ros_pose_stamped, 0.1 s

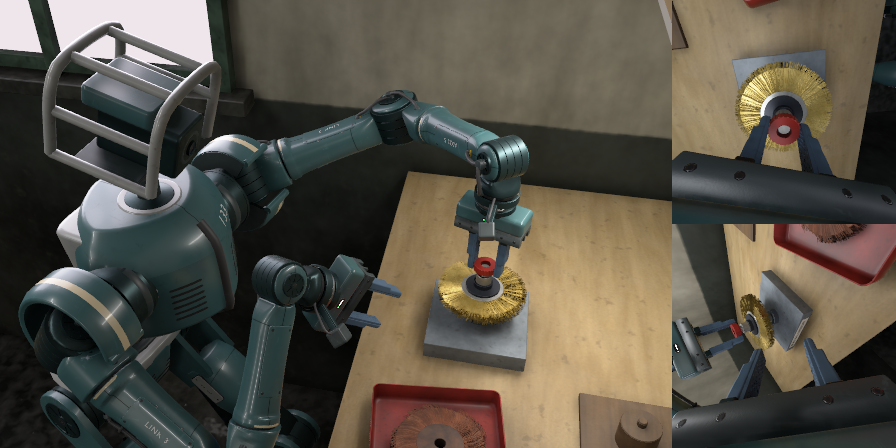R 411 59 997, 47 65 -60, -35 -48 -80, 50. L 527 220 1003, -2 1 -100, -100 10 2, 35. Base. Camera 737 -723 1800, -37 71 -60, 89 45 -2
right_pose: {position: {x: 0.4106, y: 0.0593, z: 0.9971}, orientation: {x: -0.850, y: 0.276, z: -0.139, w: 0.427}}
right_gripper: {position: 0.0499}
left_pose: {position: {x: 0.5274, y: 0.2204, z: 1.0031}, orientation: {x: 0.672, y: -0.740, z: -0.008, w: 0.003}}
left_gripper: {position: 0.0352}
base: {forward: 0.0000, left: 0.0000, turn_left: 0.000}

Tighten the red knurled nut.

right_pose: {position: {x: 0.4111, y: 0.0591, z: 0.9968}, orientation: {x: -0.850, y: 0.277, z: -0.139, w: 0.427}}
left_pose: {position: {x: 0.5288, y: 0.2200, z: 1.0032}, orientation: {x: 0.469, y: -0.883, z: -0.007, w: 0.010}}
left_gripper: {position: 0.0000}
base: {forward: -0.0001, left: 0.0000, turn_left: 0.000}
